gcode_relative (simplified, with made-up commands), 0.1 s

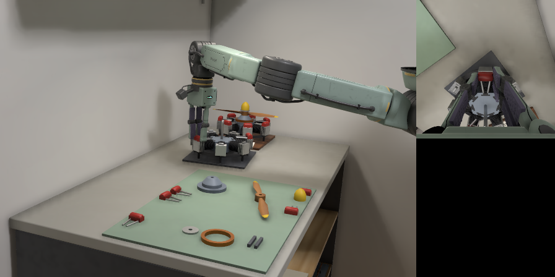R 839 -85 87, 0 0 -100, 85 -53 0, 29. Base. Camera 260 1296 442, 36 -90 -24, -92 -38 5

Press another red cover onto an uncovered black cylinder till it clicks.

G91 G1 X0.0 Y0.0 Z0.0 A0.0 B0.0 C0.0 S17.2
